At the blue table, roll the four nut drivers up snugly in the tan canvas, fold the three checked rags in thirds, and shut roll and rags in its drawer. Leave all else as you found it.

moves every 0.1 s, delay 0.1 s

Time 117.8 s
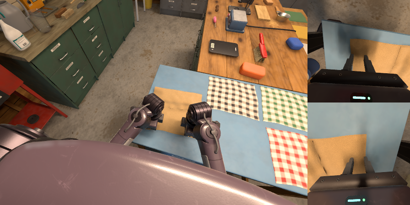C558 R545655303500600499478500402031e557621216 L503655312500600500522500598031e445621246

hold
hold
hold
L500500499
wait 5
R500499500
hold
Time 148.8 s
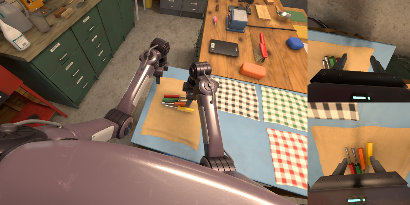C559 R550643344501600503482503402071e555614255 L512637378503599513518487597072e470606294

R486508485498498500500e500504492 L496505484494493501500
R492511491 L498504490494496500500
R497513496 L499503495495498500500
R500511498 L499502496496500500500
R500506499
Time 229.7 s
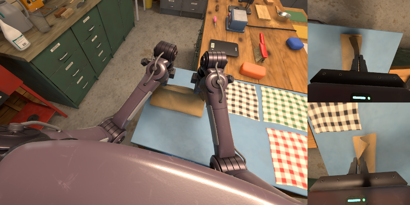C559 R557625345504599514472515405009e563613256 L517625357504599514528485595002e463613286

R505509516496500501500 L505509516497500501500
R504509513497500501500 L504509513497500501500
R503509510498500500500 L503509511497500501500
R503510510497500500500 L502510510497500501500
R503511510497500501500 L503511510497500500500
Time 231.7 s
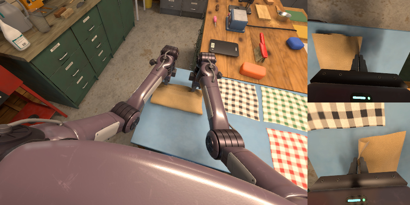C559 R562649364500600500472500404009e559601273 L523649376500600500529500596002e477601297

hold
hold
R500499499
hold
R500499500 L500499500
R501500501 L501500502
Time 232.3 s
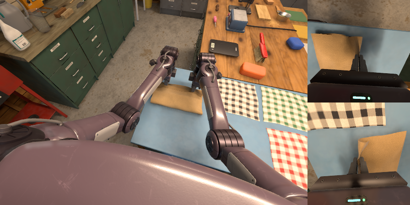C559 R562650364500600500472500404009e559601274 L523649376500600501529499596002e477601297

R501500503 L501500503
R501500504 L500500503
R501499503 L500500503
R501500502 L501500503
R501500503 L501500503
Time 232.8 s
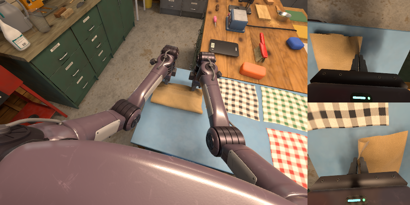C559 R563650366500600500472500404009e559600275 L523650378500600500529499596002e478599299

R501500503 L501500503
R501500503 L501500503
R501500502 L500500502
R501499502 L500499501
L500499500
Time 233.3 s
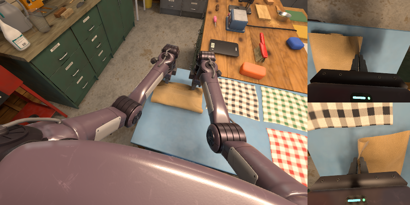C559 R563651369500600500472500404009e559597278 L524650381500600500529499596002e479596301

hold
hold
hold
hold
R500499498 L499499498
L498499498
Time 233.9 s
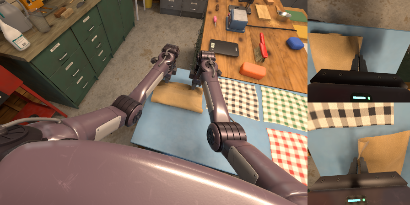C559 R564651369500600500472500404009e560597278 L524650381500600501529499596002e479596301

hold
R500499498
hold
hold
R499501495 L499502495
R498504492 L498505492
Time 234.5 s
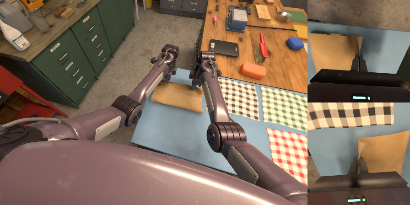C559 R564651369500600500472500404009e560597278 L524650381500600501529499596002e479596301

R498506491 L497505491
R498505491 L497504492
R498504491 L497505492
R497503491 L497504492
R498502492 L497502491499500500500
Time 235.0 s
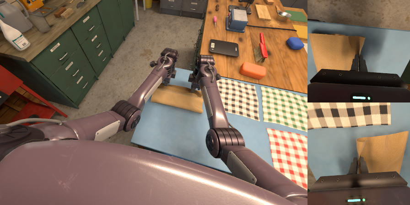C559 R563654365500600500472500404009e559601274 L523653377500600501529499596002e477600298

R498501493 L497500492
R498499494 L497499493
R498499493 L497498493
R499499493 L497498493
R499498493 L498499492
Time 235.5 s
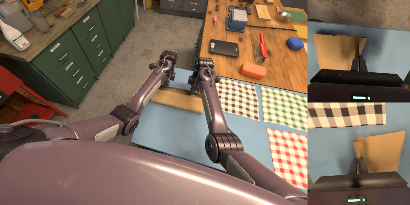C559 R562654362500600500472500404009e559604271 L522654374501600500529500596002e476603295

R498498493 L498498493
R498498493 L497498493
R499498493 L498498493
R499498493 L498498493
R499498493 L498498493
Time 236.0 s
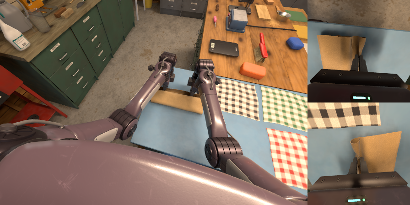C559 R561654359500600500472500404009e559606268 L521654370501600500529500596002e474606292

R498498493 L497499492
R498498494 L497498493
R498498494 L498498494
L498499496
R500499498 L499499498
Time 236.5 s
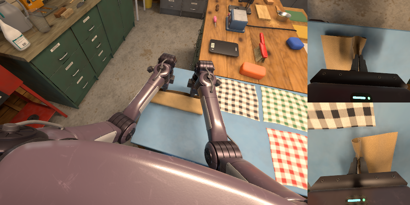C559 R560653356500600500472500404009e559608265 L520653367501600500529500596002e472608290

hold
hold
hold
R499491497503500499500 L499491497503500500500
R499483495505500499500 L499483496506500499500
R498480493506500499500 L498480495506500498500
